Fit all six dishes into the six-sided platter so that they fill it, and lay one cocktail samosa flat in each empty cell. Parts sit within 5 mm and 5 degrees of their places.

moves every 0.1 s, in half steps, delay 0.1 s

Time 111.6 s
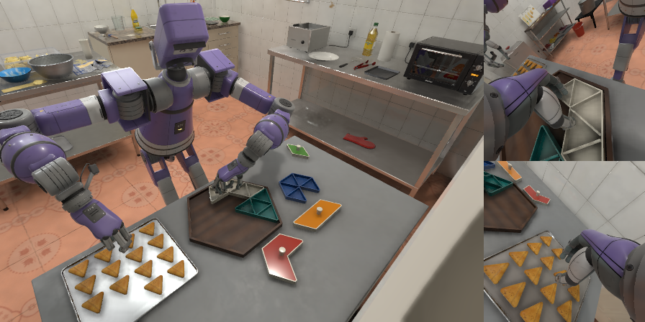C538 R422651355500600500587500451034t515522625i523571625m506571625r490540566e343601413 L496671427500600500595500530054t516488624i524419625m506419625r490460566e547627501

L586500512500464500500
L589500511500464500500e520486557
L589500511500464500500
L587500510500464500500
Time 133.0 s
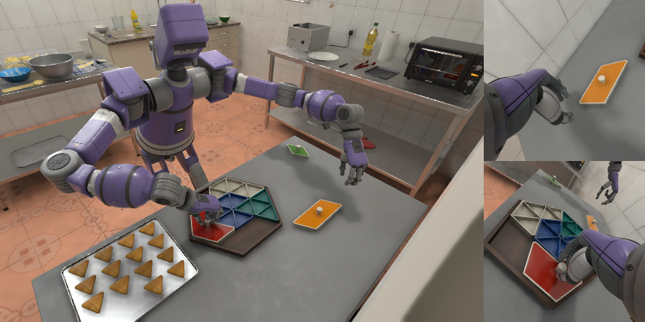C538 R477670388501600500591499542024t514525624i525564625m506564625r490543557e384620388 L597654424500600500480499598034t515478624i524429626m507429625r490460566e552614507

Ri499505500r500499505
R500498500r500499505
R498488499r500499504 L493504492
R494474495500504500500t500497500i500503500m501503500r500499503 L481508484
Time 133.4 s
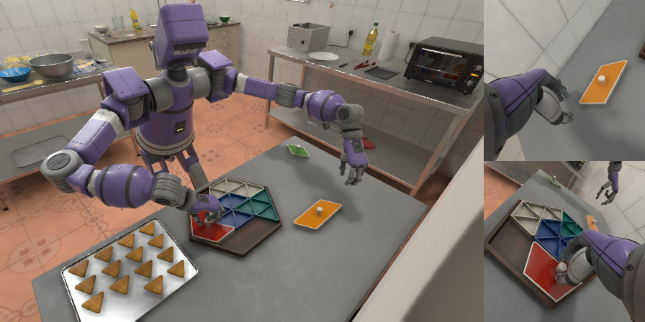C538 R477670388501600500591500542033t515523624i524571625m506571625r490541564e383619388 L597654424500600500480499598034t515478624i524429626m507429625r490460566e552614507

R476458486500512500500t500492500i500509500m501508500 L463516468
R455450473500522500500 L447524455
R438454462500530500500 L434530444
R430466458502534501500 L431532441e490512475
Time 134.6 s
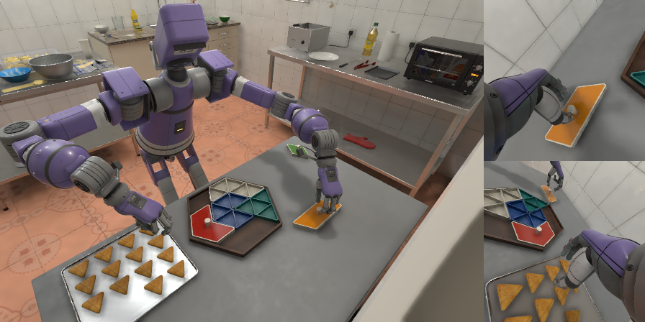C538 R438652365500600500597500477050t515515624i524580625m507579625r490540566e349603406 L573667403500600501480499598034t515478624i524429626m507429625r490460566e547621497

R431492459500534500500
R440496463500528500500
R455502473500520500500
R476506486499512502500e491500509
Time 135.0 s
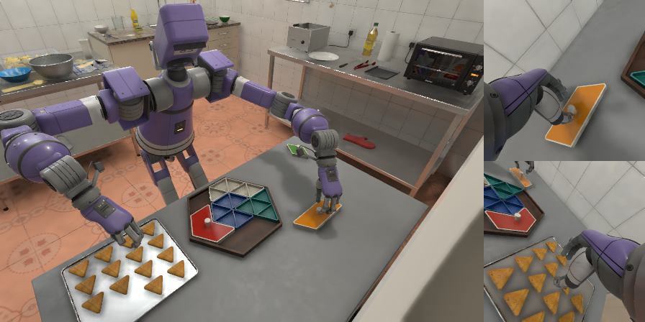C538 R424650356501600500589499454050t515515624i524580625m507579625r490540566e344599412 L573667403500600500480500598034t515478624i524429626m507429625r490460566e547621497

R489504495499506502500e496506503
R496500498500502500500
hold
hold
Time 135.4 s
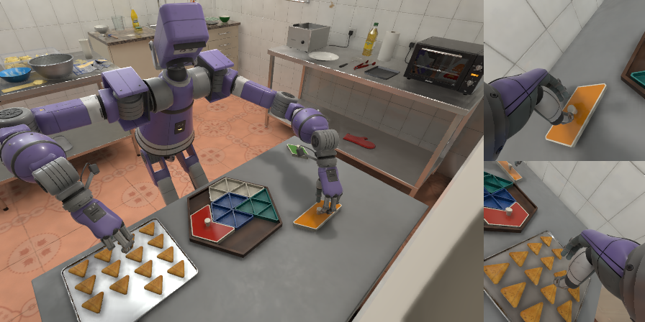C538 R422651355500600500587500451050t515515624i524580625m507579625r490540566e343600413 L573667403500600500480500598034t515478624i524429626m507429625r490460566e547620497

hold
L500510500
L500520500
L500524500
L500520500
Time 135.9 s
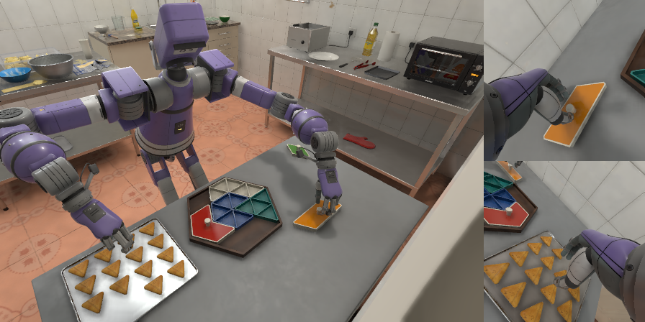C538 R422651355500600500587500451050t515515624i524580625m507579625r490540566e343600413 L573670403499600501480499598034t515478624i524429626m507429625r490460566e547622497

L500514500
hold
hold
Lt500497500i500504500m500503500
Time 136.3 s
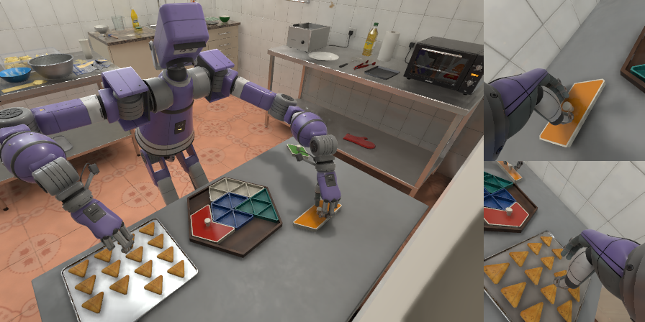C538 R422651355500600500587500451050t515515624i524580625m507579625r490540566e343600413 L573672403500600500480500598034t515478624i524429626m507429625r490460566e547623497

Lt500495500i500506500m500505500
Lt500495500i500506500m500505500
Lt500495500i500506500m500505500
Lt500496500i500506500m500505500
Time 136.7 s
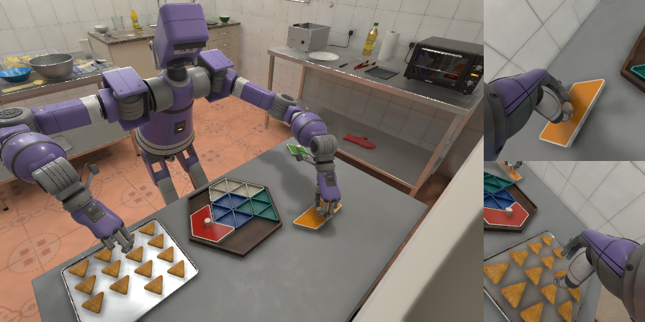C538 R422651355500600500587500451050t515515624i524580625m507579625r490540566e343600413 L573672403500600500480499598022t515472624i524436626m507435625r490460566e547623497

Lt500496500i500506500m500505500
Lt500501500i500506500m500505500
Li500506500m500505500
Li499501499m500505500
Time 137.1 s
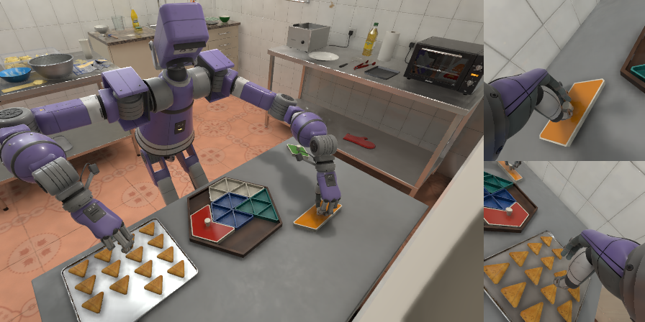C538 R422651355500600500587500451050t515515624i524580625m507579625r490540566e343600413 L573672403500600500480500598015t515472625i524442626m507441625r490460566e547623497

Lm500505500
Lm500506500
Lt500494499i500504500m500501499
Lt501490498i500506499m499501498r500500497
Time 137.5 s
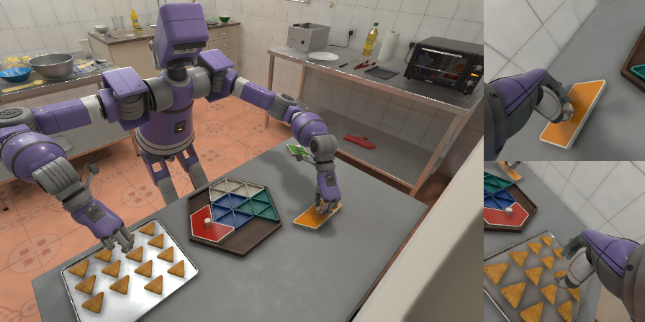C538 R422651355500600500587500451050t515515624i524580625m507579625r490540566e343600413 L573672403500600500480500598014t515473625i523443625m507445626r490460566e547623497

hold
Lt500490497m500503498r500500497
Lt500491498r500500497
Li498505498m500503499
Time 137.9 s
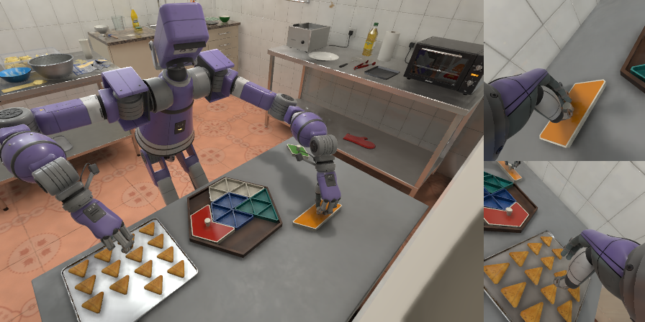C538 R422651355500600500587500451050t515515624i524580625m507579625r490540566e343600413 L573672403500600500480499598012t515471624i524444626m507444625r490460562e547623497

Lr500500497
Lr500499497
L500498500
L498488499
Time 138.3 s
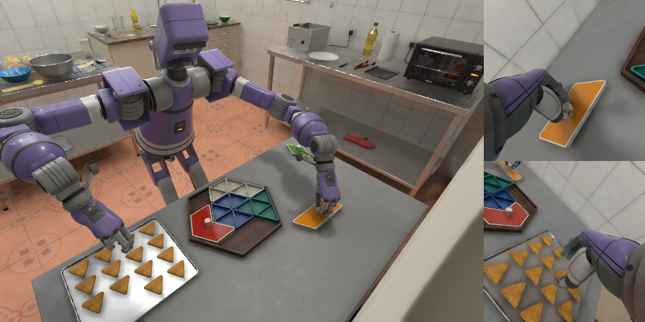C538 R422651355500600500587500451050t515515624i524580625m507579625r490540566e343600413 L573672403500600500480499598012t515471624i523444625m506444625r490459558e547623497

L490476497t501491498r500499498
R500500500 L468462488
L445454481t502489497i499506498m500504498r500499499
L422462472t502488497i499507498r500499499
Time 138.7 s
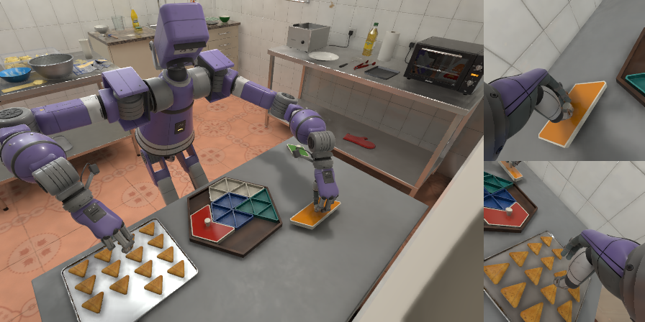C538 R422651355500600500587500451050t515515624i524580625m507579625r490540566e343600413 L566665401500600500480500598012t515471624i523444625m506444625r490458556e547620497

L411476468e496490482
L401488466500498500500t501488497e492494476
L399492465e487498469
L397494464e480502463
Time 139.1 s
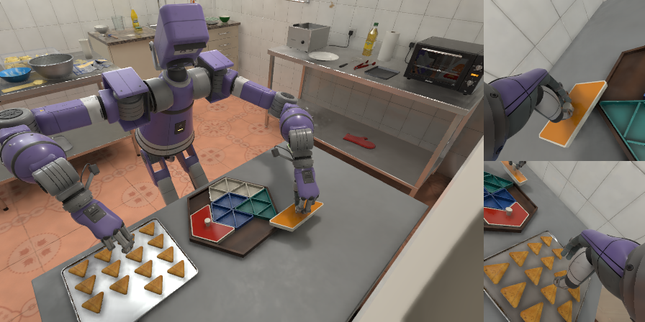C538 R422651355500600500587500451050t515515624i524580625m507579625r490540566e343600413 L546662394500600500479500598011t515470624i524444626m507444625r490457556e545619492

L399496465e476502459
L401500466e472502457
L404500467e469502455
L408502469e467504454
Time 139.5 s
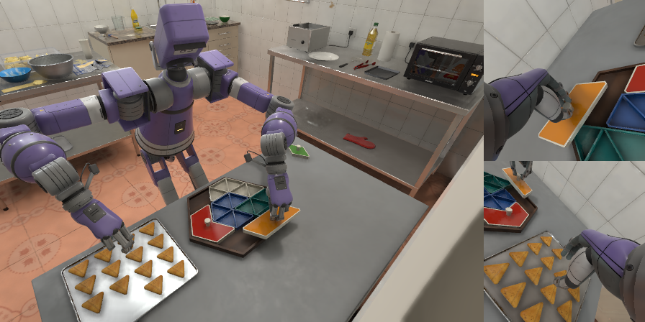C538 R422651355500600500587500451050t515515624i524580625m507579625r490540566e343600413 L524661386500600500479500598011t515470624i524444626m507444625r490457556e539620482

L421506474e469504460
L443508480
L468508488
L487508495500498500500
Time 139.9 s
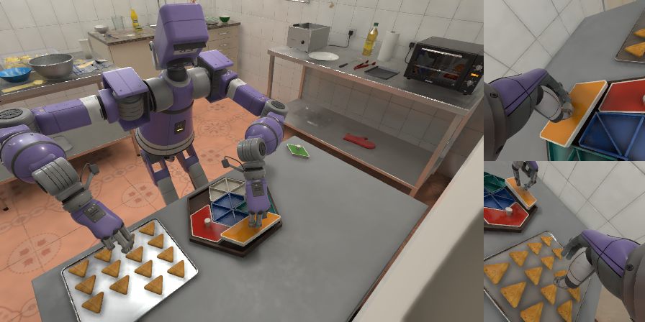C538 R422651355500600500587500451050t515515624i524580625m507579625r490540566e343600413 L512663382500600500479500598011t515470624i524444626m507444625r490457556e534621476

Lt502489497i498508497
hold
hold
hold
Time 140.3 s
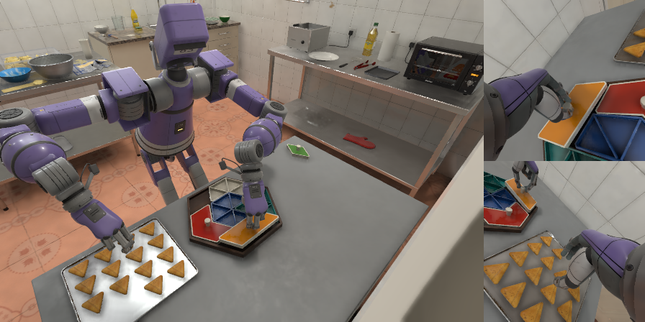C538 R422651355500600500587500451050t515515624i524580625m507579625r490540566e343600413 L511664381500600500478500598011t515470624i524444626m507444625r490457556e534621475

hold
hold
L500498500499500502500
L501500498498498504500
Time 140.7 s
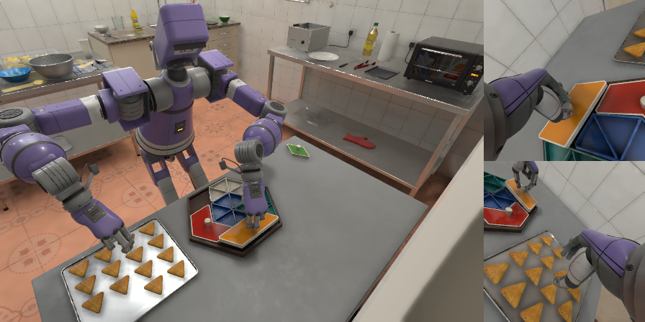C538 R422651355500600500587500451050t515515624i524580625m507579625r490540566e343600413 L511664381500600500478500598011t515470624i524444626m507444625r490457556e534621475

L501504498498496504500
L501506498498498504500
L500508500
L500508500
